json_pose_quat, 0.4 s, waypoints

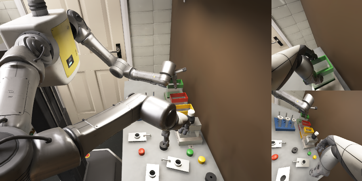R 550 -343 1099, 0 0 -100, 70 71 0, 69, tips 12 8 134, 25 94 136, 7 93 135, -11 94 131. L 685 187 986, 29 7 -95, -1 -100 -8, 53, tips 13 -16 134, 25 -84 135, 7 -85 136, -11 -85 132. Base. Camera 431 -769 1615, -1 82 -57, 100 -3 -7
{"right": {"position": [0.550, -0.343, 1.099], "rotation": [0.001, 0.380, 0.925, 0.001], "gripper": 0.069, "thumb": [0.012, 0.008, 0.134], "index": [0.025, 0.094, 0.136], "middle": [0.007, 0.093, 0.135], "ring": [-0.011, 0.094, 0.131]}, "left": {"position": [0.685, 0.187, 0.986], "rotation": [0.039, -0.988, 0.013, -0.149], "gripper": 0.053, "thumb": [0.013, -0.016, 0.134], "index": [0.025, -0.084, 0.135], "middle": [0.007, -0.085, 0.136], "ring": [-0.011, -0.085, 0.132]}, "base": [0.000, 0.000, 0.000]}

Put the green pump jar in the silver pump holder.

{"right": {"position": [0.549, -0.343, 1.099], "thumb": [0.011, 0.008, 0.134], "ring": [-0.011, 0.093, 0.131]}, "left": {"position": [0.690, 0.184, 0.984], "rotation": [0.025, -0.987, 0.010, -0.157], "gripper": 0.038, "thumb": [0.015, -0.038, 0.130], "index": [0.024, -0.071, 0.133], "middle": [0.006, -0.077, 0.134], "ring": [-0.010, -0.081, 0.131]}}
